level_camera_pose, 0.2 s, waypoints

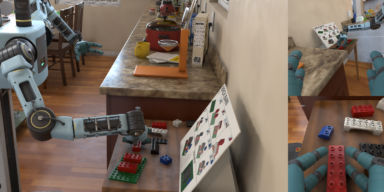R -8 651 1282, 4 65 76, 100 0 -6, 29, tips 18 -21 131, 19 24 131, -19 24 131, -19 -23 131. L -273 441 1821, 48 7 -87, -86 21 -46, 112, tips 19 66 131, 19 -66 131, -19 -66 131, -19 66 131. Base. Camera 682, 1 35 94, 100 -3 0
R498663570504565576600500494029t500500500i500500500m500500500r500500500 L432610705548507413414521454112t500500500i500500500m500500500r500500500 B500500500

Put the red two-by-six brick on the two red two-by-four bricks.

R498663570504565576600500494024t500503499i500494499m500494499r500506499
